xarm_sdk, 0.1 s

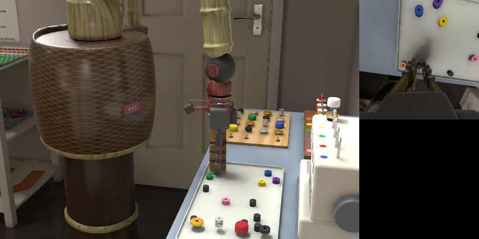R 456 102 30, 0 0 -100, 72 -69 1, 14. Base. Camera 1300 -800 608, -70 63 -34, 67 74 -1
arm.set_servo_cartesian([456.1, 101.6, 29.6, 179.7, 0.0, 46.0])
arm.set_gripper_position(91)
base.move(0.0, 0.0, 0.0)

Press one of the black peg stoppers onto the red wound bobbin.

arm.set_servo_cartesian([456.2, 103.0, 34.8, 179.7, 0.0, 46.0])
arm.set_gripper_position(2)
base.move(0.0, 0.2, 0.0)
